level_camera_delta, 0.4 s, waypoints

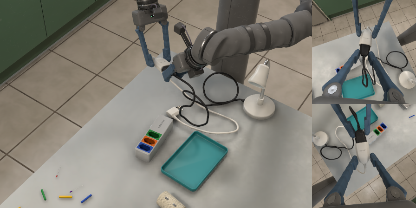R 23 1086 1197, 19 87 -46, -88 -5 -47, 41. L 67 1070 1115, -34 83 45, 88 11 45, 27. Camera 1269, 1 73 68, 100 -1 0

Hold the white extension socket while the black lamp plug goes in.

R504494491499500500490 L490505519500501501473
